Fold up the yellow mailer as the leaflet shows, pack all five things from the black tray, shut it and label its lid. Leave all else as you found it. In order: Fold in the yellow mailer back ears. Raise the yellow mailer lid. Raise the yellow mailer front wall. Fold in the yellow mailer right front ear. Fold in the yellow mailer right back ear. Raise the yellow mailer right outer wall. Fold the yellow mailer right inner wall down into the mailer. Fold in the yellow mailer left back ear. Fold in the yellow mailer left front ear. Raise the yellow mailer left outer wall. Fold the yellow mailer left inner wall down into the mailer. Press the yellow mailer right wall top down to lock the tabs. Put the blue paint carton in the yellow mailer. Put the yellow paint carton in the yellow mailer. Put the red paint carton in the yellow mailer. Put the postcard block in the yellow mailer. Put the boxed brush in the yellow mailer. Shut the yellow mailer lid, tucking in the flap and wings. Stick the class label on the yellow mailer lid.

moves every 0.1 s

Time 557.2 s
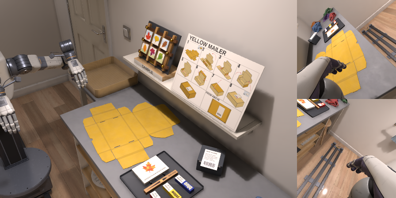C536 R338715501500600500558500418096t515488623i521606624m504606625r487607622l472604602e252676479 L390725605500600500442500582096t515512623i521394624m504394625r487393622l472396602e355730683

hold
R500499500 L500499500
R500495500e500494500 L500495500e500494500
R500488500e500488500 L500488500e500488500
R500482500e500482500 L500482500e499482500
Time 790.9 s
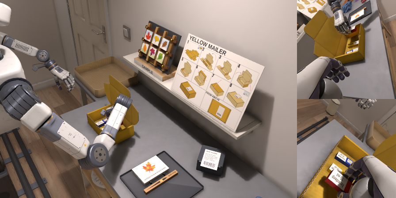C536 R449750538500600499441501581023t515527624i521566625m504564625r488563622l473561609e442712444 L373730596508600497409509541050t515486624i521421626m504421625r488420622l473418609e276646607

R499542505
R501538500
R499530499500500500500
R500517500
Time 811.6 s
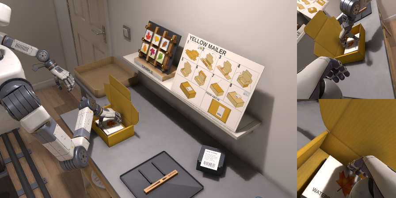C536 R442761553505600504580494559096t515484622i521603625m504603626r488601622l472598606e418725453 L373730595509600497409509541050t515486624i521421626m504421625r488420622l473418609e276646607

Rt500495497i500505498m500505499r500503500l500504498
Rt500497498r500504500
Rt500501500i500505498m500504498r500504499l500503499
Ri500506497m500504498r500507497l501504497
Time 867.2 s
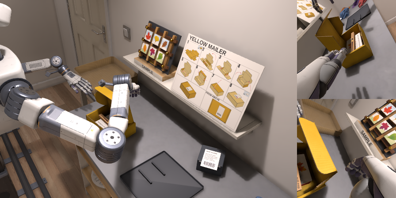C536 R474705527503599511515489598079t515500624i521594626m504594626r488594622l472595607e464671417 L391741603517598495417517554029t555396574i527356597m504347602r482355597l460377585e289699593

R514532469508492499500 L541490537505512497500
R510537475508493499500 L545492530506510496500
R506541481508494499500 L549494523506508496500
R501544488508495499500 L553497518506505495500
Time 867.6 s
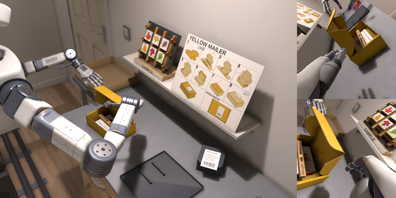C536 R479719517503598522505478597079t515500624i521594626m504594626r488594622l472595607e458672404 L409738615521598498427517566029t555396574i527356597m504347602r482355597l460377585e312701599

R498541492507497499500 L549498513505504495500
R498526497505498500500 L530499506
R499509499 L511499502
hold
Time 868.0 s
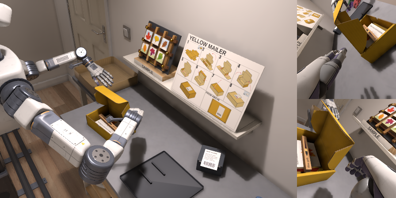C536 R479730515503596529502471596079t515500624i521594626m504594626r488594622l472595607e455675401 L422737619525597502430517570029t555396574i527356597m504347602r482355597l460377585e325701599

hold
hold
hold
hold
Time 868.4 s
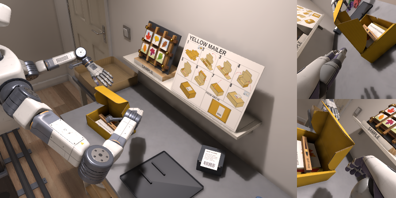C536 R478730515503596529502471596079t515500624i521594626m504594626r488594622l472595607e455675401 L422737619526597502430517570029t555396574i527356597m504347602r482355597l460377585e325701599

hold
hold
R492500506500499500500 L504501486502499499500
R485501511500498501500 L508502473503498498500
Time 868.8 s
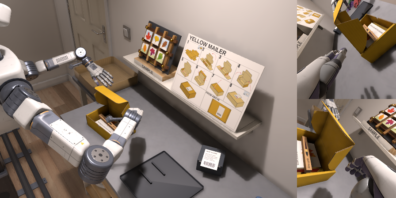C536 R477730516503596529502471596079t515500624i521594626m504594626r488594622l472595607e455676402 L422737617526597503430517569029t555396574i527356597m504347602r482355597l460377585e324701599

R481501514 L510502464503498497500
R483501513500499501500 L510501466502498496500
R484501512500499501500 L511501471501498497500
R486501510e503502507 L511501478
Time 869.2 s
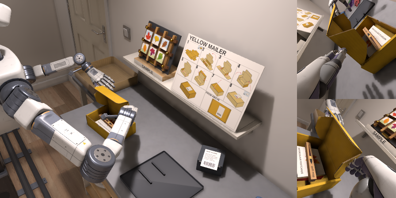C536 R470730521501596529500471596079t515500624i521594626m504594626r488594622l472595607e456679405 L427738604530595507429518568029t555396574i527356597m504347602r482355597l460377585e321706595

R487502508 L507502482501500499500
R487503506 L502502484502500498500
R490503503i501501500 L499502490
Lt499500500
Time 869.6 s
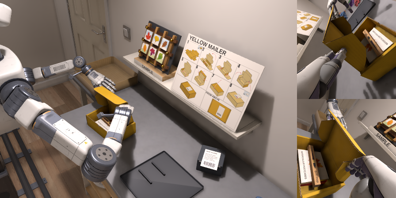C536 R466731524500596529500471596079t515500624i520593626m504594626r488594622l472595607e456679406 L428738598531595509429518568029t555396574i527356597m504347602r482355597l460377585e321708593

Ri501501499 Lt499499500
Ri501501499
hold
R498502498 L498501498501500499500t501500500
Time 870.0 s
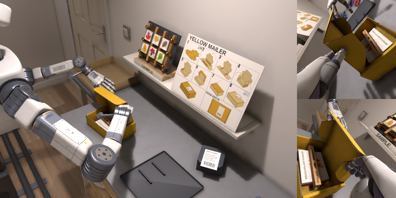C536 R465731524500596529500471596079t515500624i521594625m504594626r488594622l472595607e456680406 L428738598532595508429518568029t555396574i527356597m504347602r482355597l460377585e321708593

R494506494i500502500 L495503494503500497500
R491510491 L492505491505500496500
R490512490 L491506491505500496500t501500500
R491513491 L491507492505500495500
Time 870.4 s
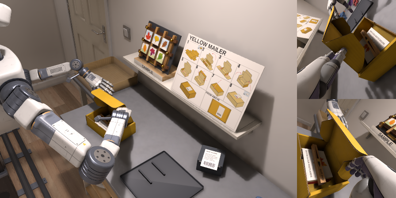C536 R463734521500596529500471596080t515500624i521595625m504594626r488594622l472595607e455680404 L426740596536592513430518569029t556396574i526356597m504347602r482355597l460377585e315709591

R493515491 L492508493506500495500
R493515492i500499500 L493509493506500495500
R493515493 L493509493505500495500t498499500
R494516494 L493510493505500495500
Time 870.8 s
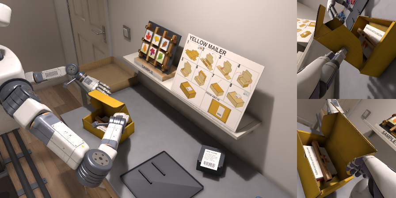C536 R460740518500596529500471596079t515500624i521594625m504594626r488594622l472595607e453681402 L423743593542589519431518570030t557397574i526356597m504347602r482355597l460377585e309711588

R495517494 L494510494505500495500
R496514496 L496508496505500496500t499500500
Rm501501499 L498504498t500501501i501501501
Lt499500501
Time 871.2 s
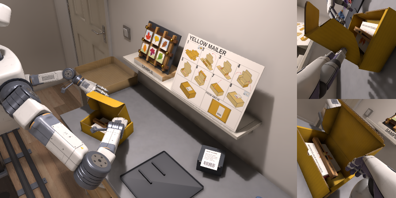C536 R458745516500596529500471596079t515500624i521594625m504594626r488594622l472595607e452682401 L421745592547585524432518571029t556396574i526357597m504347602r482355597l460377585e305712585

Lt498500500
hold
R501499498t500507500i500492500m500494500r500495500l500495502
R508494491500501500500t500513500i500487500m500488500r500489500l500489502 L500500502t501500500i502500499
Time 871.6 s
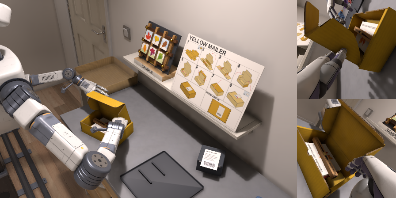C536 R458745516500596529500471596077t515501624i521592625m504593625r488593622l472594607e452682401 L421745592547585524432518571029t555397574i526357597m504347602r482355597l460377585e305712585

R515488485498502501500t500505500i500498500m500496500r500493500l500492502 L501500503t502501500
R519477490495505503500t500506500i500497500m500498500r500493500l500495500 L501500505500500500500t501500500
R520468500492509504500i500496500m500496500l500498500 L501500504t498499500i501501501
R521461510490512505500i500496500m500498500 L500499504t501500500i500500501
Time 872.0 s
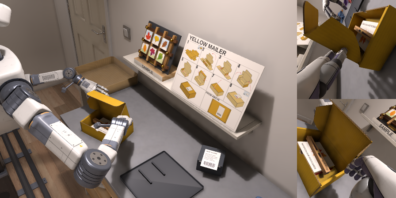C536 R465737512499597523507477597060t516510624i521584625m504586625r488583622l472585609e453676399 L422745593547585524432518571029t557397574i528358597m504347602r482355597l460377585e305712586

R521458514488513506500t500507500i500495500m500497500 L499498504499499501500t499499500
R522456515487514507500t500501500i500499500m499500500 L498497503498498502500i500499499
R521457515487514507500t500505500i500496500m500498500 L497496501497497502500i499499499
R517462516488514506500t499498500i500501500m500498500 L496495499497496502500t501500500
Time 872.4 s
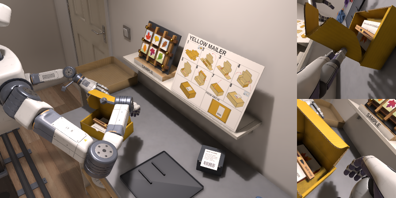C536 R473721517493599508527495596053t516514624i521580625m504584625r488583622l472584609e459675408 L421744594545586523430518569029t556396574i527357597m504347602r482355597l460377585e305711587

R512469516488514506500i500501500 L496494498497496503500
R505478517488514506500 L495493497496496503500t499500500
R500485519487513507500 L495493497496496503500t497499500
R497490520487513507500t500499500e513494542 L494493497496496504500t496499500
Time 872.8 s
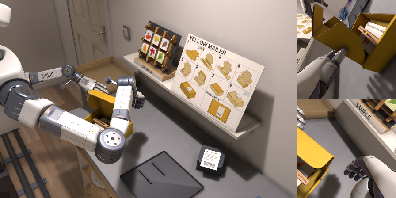C536 R475711523484598494544513589054t515513624i521581625m504582625r488583622l472584609e466674423 L419742593540589521425519564030t556396574i527356597m504347602r482355597l460377585e304711587

R496491519488513506500e511492541 L495493497496496504500t499499500
R495491519488514506500e508493541 L495493497496495503500
R495492518488514506500 L495493497496495503500
R493492519488513506500 L494493497496496504500
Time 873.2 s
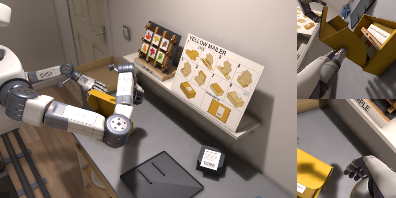C536 R473707530472594482558532575054t515512624i521581625m504582625r488583622l472584609e469671439 L417739592534592518421518558029t555396574i527356597m504347602r482355597l460377585e303710587

R489494521489511505500 L495493497495496504500
R478499525493507503500 L495493497495496503500
R469504526496504502500 L495494497496496503500
R475504517 L496496498498497502500
